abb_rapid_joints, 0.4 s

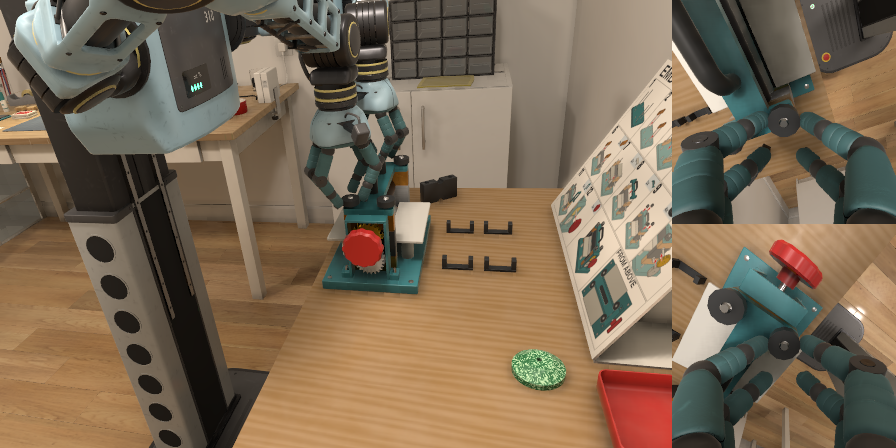R joints 119 29 -120 123 -76 64 48, 355 -74 943, 0 0 -100, -81 -59 0, 25, tips 18 -20 131, 19 21 131, -19 19 130, -19 -19 131. L joints 89 41 -93 122 -92 87 -121, 373 98 942, 0 0 -100, -92 38 0, 24, tips 18 20 131, 19 -20 131, -19 -20 131, -19 19 131. Torso joints 694. Base. Camera 546 -757 1257, -26 85 -46, 96 24 -10
T_ROB_R: MoveAbsJ [118.5,29.0,-120.2,123.2,-76.2,64.4,48.3], vmax, fine, tool0;
T_ROB_R: g_MoveTo 24.6;
T_ROB_R: Set_thumb [18.2,-20.1,131.1];
T_ROB_R: Set_index [18.6,20.7,131.5];
T_ROB_R: Set_middle [-18.6,19.2,130.5];
T_ROB_R: Set_ring [-18.6,-18.6,130.7];
T_ROB_L: MoveAbsJ [89.3,40.8,-92.8,122.2,-92.4,87.5,-121.1], vmax, fine, tool0;
T_ROB_L: g_MoveTo 23.8;
T_ROB_L: Set_thumb [18.4,20.0,130.6];
T_ROB_L: Set_index [18.6,-20.0,131.0];
T_ROB_L: Set_middle [-18.6,-20.0,130.5];
T_ROB_L: Set_ring [-18.6,19.4,130.6];
Set_torso [693.6];
Set_base [0.0,0.0,0.0];

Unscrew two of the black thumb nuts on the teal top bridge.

T_ROB_R: MoveAbsJ [116.4,33.3,-118.2,126.5,-79.3,66.9,5.4], vmax, fine, tool0;
T_ROB_R: g_MoveTo 6.6;
T_ROB_R: Set_thumb [18.2,-5.3,125.8];
T_ROB_R: Set_index [18.6,0.3,123.7];
T_ROB_R: Set_middle [-18.6,3.4,125.5];
T_ROB_R: Set_ring [-18.6,-2.2,125.0];
T_ROB_L: MoveAbsJ [88.3,41.5,-91.8,125.2,-92.9,88.3,-74.9], vmax, fine, tool0;
T_ROB_L: g_MoveTo 5.2;
T_ROB_L: Set_thumb [18.4,3.0,123.6];
T_ROB_L: Set_index [18.6,8.4,117.6];
T_ROB_L: Set_middle [-18.6,4.6,120.3];
T_ROB_L: Set_ring [-18.6,-5.3,120.4];
Set_base [0.0,-0.2,0.0];
